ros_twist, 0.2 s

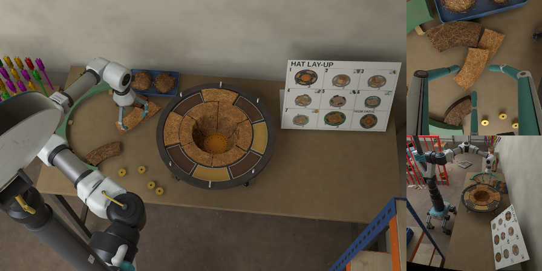R 285 -688 59, 0 0 -100, -87 50 0, 84, tips 0 -49 199, 42 24 200, -42 24 199. Base. Camera -336 156 1748, 17 -44 -88, -95 -31 -2

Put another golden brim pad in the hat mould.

twist: {linear: {x: -0.005, y: -0.002, z: -0.066}, angular: {x: 0.01, y: 0.00, z: 0.04}}
gripper: {position: 0.084}
thumb: {thumb_x: 0.000, thumb_y: 0.000, thumb_z: 0.000}
index: {index_x: 0.000, index_y: 0.000, index_z: 0.000}
middle: {middle_x: 0.000, middle_y: 0.000, middle_z: 0.000}
cmd_vel: {linear: {x: 0.000, y: 0.000}, angular: {z: 0.00}}
